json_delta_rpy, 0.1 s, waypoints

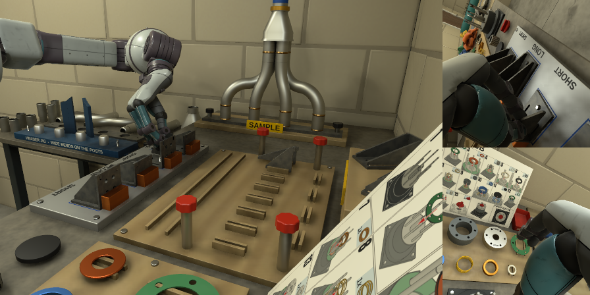R 774 -60 322, 0 0 -100, 100 -1 0, 119, tips 21 -14 152, 30 130 154, 6 130 155. L 554 454 55, 47 10 -88, -28 96 -4, 0, tips 22 -48 153, 31 -67 154, 5 -66 154. Base. Camera 1164 31 295, -66 68 -33, 71 70 2

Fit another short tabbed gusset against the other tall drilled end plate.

{"right": {"position": {"x": -0.8, "y": -0.4, "z": -0.2}, "rotation": {"roll": 0.1, "pitch": -0.2, "yaw": -0.7}}, "left": {"position": {"x": 0.1, "y": 1.9, "z": -2.9}, "rotation": {"roll": -0.1, "pitch": 0.5, "yaw": 0.5}, "thumb": {"thumb_x": 1.5, "thumb_y": -23.3, "thumb_z": -9.4}, "index": {"index_x": -1.8, "index_y": 15.0, "index_z": -6.4}, "middle": {"middle_x": 0.9, "middle_y": 8.4, "middle_z": -4.0}}, "base": {"forward": 0.1, "left": 0.0, "turn_left": 0.0}}
